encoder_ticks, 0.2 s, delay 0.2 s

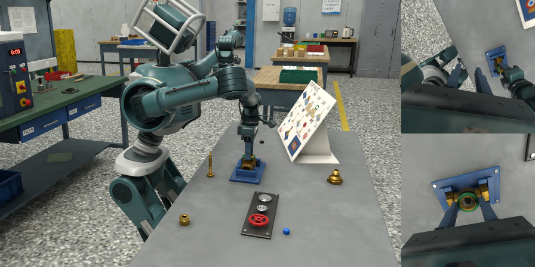R joints 110 12 -113 110 -76 66 -89, 355 2 898, 0 0 -100, 0 -100 0, 49. L joints 138 50 -95 139 -45 89 -39, 225 157 1082, -1 1 -100, 82 -58 -1, 32. Torso joints 348. Base. Camera 557 -1316 1434, -27 91 -32, 96 28 -1
3303,2181,758,3295,1183,2804,1030,49,3621,2619,965,3625,1533,3063,1609,32,348,0,0,2048

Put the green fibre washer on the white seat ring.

3293,2178,751,3293,1172,2797,1034,44,3621,2619,965,3625,1533,3063,1609,32,348,0,0,2048
